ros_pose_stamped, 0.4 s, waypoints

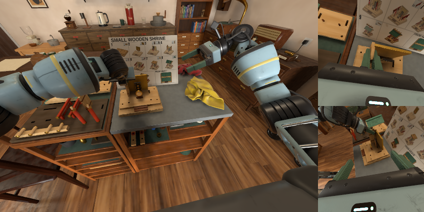R 657 -217 1027, 14 88 -45, 99 -16 -1, 110. L 727 76 926, 69 2 -73, 3 -100 0, 7. Base. Head -10 46. Camera 217 -14 1235, 68 -12 -72, -17 -98 0
right_pose: {position: {x: 0.6565, y: -0.2175, z: 1.0274}, orientation: {x: -0.649, y: -0.550, z: -0.397, w: 0.345}}
right_gripper: {position: 0.1100}
left_pose: {position: {x: 0.7265, y: 0.0762, z: 0.9264}, orientation: {x: -0.929, y: -0.012, z: -0.371, w: 0.007}}
left_gripper: {position: 0.0074}
base: {forward: 0.0000, left: 0.0000, turn_left: 0.000}
head: {pan: -0.175, tilt: 0.803}

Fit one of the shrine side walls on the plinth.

right_pose: {position: {x: 0.6566, y: -0.2179, z: 1.0276}, orientation: {x: -0.651, y: -0.548, z: -0.398, w: 0.342}}
left_pose: {position: {x: 0.7268, y: 0.0767, z: 0.9209}, orientation: {x: -0.929, y: -0.012, z: -0.369, w: 0.007}}
left_gripper: {position: 0.0000}
base: {forward: 0.0004, left: 0.0003, turn_left: 0.000}
